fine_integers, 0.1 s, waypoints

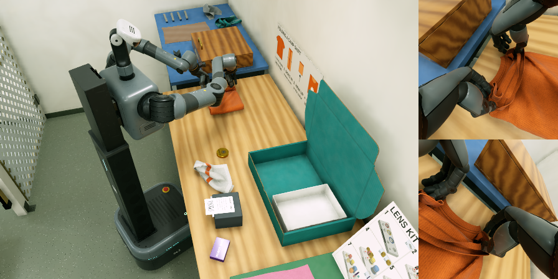R 686 96 36, 6 -23 -97, 48 86 -17, 19, tips 17 29 124, 25 64 125, 6 65 125, -14 65 121. L 541 158 36, -20 -44 -88, -83 -40 39, 18, tips 17 -30 124, 25 -64 125, 6 -64 124, -14 -64 121. Base. Camera -357 -1244 1214, 39 61 -69, 81 -59 -6
68573,9564,3637,7413,29111,-3188,1924,1677,2873,12374,2508,6428,12464,560,6467,12470,-1416,6480,12128,54140,15824,3635,22817,-13269,673,1776,1677,-2976,12376,2503,-6395,12505,560,-6408,12449,-1413,-6431,12095,0,0,0

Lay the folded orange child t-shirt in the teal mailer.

68975,10595,3714,7288,29046,-2488,2414,1683,2703,12373,2502,6720,12464,560,6641,12471,-1401,6655,12127,54751,16619,3696,23318,-13362,526,2374,1680,-2640,12374,2492,-6570,12505,560,-6577,12449,-1402,-6608,12094,0,0,9
